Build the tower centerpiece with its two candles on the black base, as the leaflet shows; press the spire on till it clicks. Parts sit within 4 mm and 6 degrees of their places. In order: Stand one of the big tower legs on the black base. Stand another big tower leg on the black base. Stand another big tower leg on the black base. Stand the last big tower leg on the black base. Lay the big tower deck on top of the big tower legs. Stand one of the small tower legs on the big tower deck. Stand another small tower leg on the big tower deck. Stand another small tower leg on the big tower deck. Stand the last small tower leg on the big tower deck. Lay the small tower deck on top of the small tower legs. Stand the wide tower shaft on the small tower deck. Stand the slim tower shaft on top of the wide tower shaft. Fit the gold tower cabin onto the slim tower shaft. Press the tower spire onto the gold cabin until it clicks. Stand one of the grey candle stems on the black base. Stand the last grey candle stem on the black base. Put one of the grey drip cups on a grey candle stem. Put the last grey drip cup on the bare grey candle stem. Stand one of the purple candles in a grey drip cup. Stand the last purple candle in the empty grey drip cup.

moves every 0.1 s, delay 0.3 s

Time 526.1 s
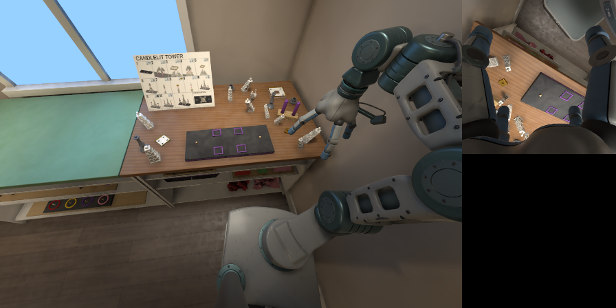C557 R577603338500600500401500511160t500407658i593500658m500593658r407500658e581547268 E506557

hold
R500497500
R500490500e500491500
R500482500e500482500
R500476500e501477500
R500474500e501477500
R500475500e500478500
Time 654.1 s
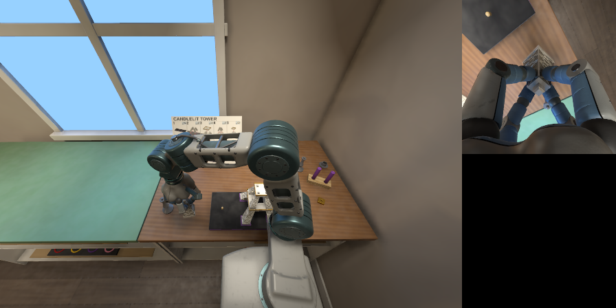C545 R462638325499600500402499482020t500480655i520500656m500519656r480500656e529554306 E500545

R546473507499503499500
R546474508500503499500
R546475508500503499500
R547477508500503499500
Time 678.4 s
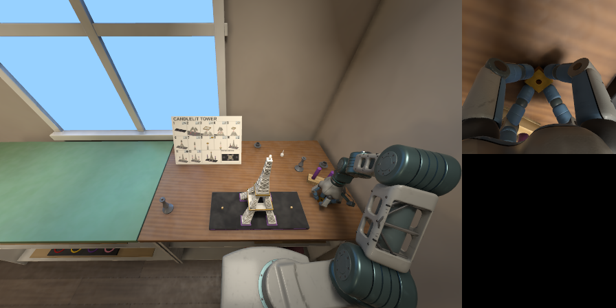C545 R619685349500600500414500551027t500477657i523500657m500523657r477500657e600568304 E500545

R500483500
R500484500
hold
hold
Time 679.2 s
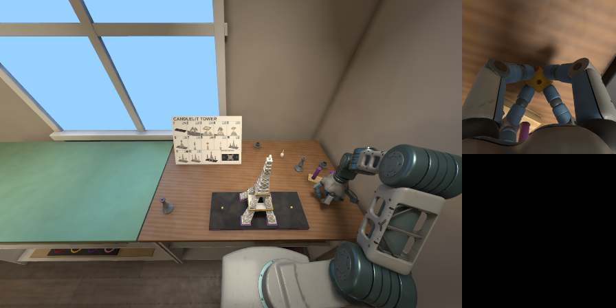C545 R619678349500600500414500550026t500477657i522500657m500523657r477500657e598565301 E500545

R482462498500495500500
R477457497499494500500e484486474
R475455496499494501500
R473454496500494501500
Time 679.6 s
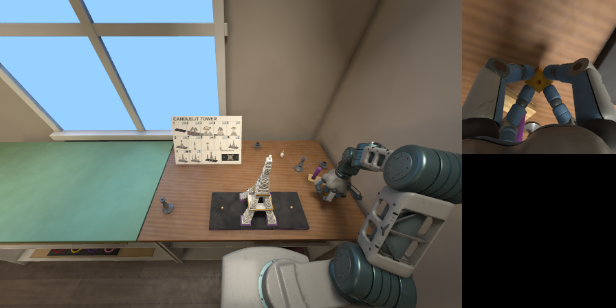C545 R615666349500600501411500546026t500477657i522500657m500523657r477500657e594559294 E500545

R471456496500494500500
R470457496499494500500
R469457496499494501500
R468458496499494501500
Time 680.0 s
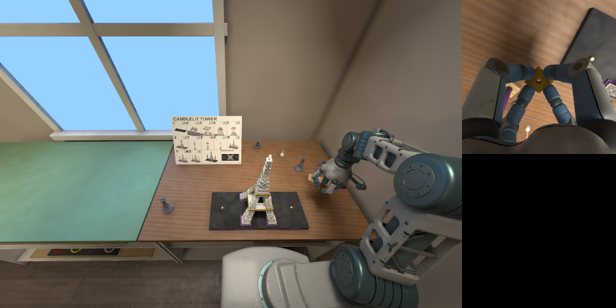C545 R604647347501600501408500538026t500477657i522500657m500523657r477500657e587554282 E500545

R466459496499494500500
R465459496499494500500
R465460496500493501500
R465461495500494501500
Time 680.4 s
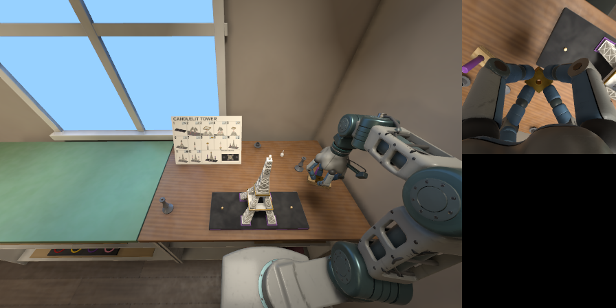C545 R588626345501600500404501529026t500477657i522500657m500523657r477500657e583551274 E500545

R464461495499494501500
R463461496499494500500
R464462496499494500500
R463464495499494500500
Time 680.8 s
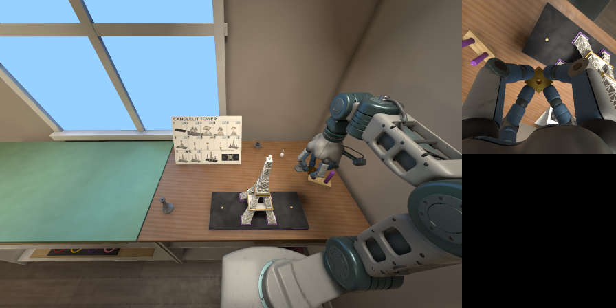C545 R575611343500600501402500521026t500477657i522500657m500523657r477500657e581551271 E500545

R461465495499493500500
R459465496499493501500
R458466495498494502500
R458470494499494503500
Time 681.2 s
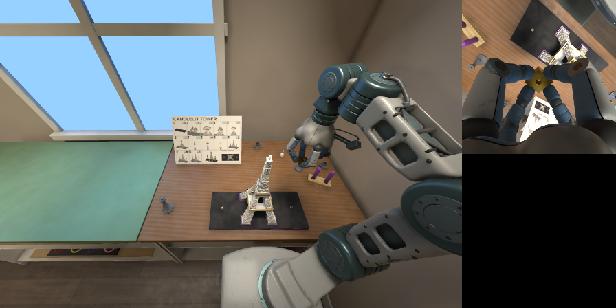C545 R559595341501600500401501512026t500477657i522500657m500523657r477500657e579551274 E500545

R458476495501494504500
R462484495502495504500
R468493496501496502500
R481504498497497500500
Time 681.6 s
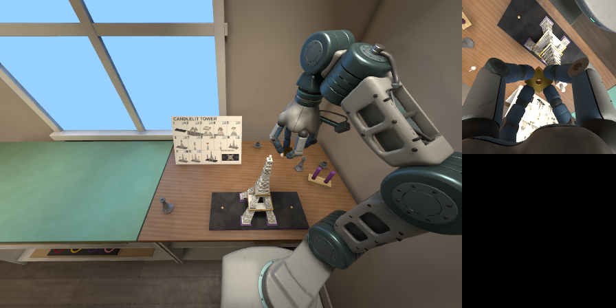C545 R539582338496600501400496502026t500477657i522500657m500523657r477500657e575551283 E500545

R492512500494498498500
R499510500
hold
hold
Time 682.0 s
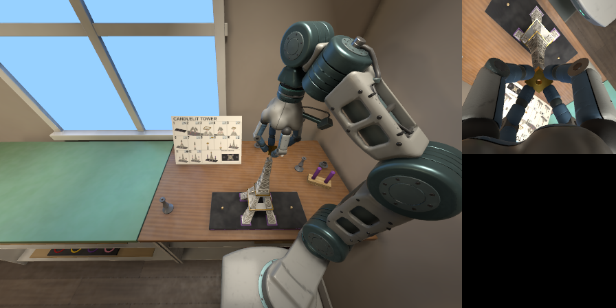C545 R533583337497600497400497499026t500477657i522500657m500523657r477500657e572551287 E500545

Rm499482491
Rm499482491
R500501500501500499500m499482491
R499501500503501499500m499482491
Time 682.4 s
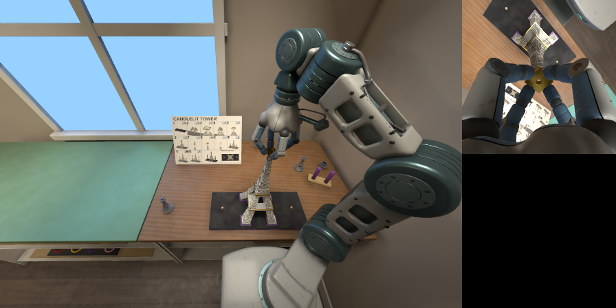C545 R533584337497600496400497498026t500477657i522500657m500523657r477500657e572551287 E500545

R499502500503501499500m499482491
R500502499503500499500m499482491
R500503500m499482491
R500503500m499482491
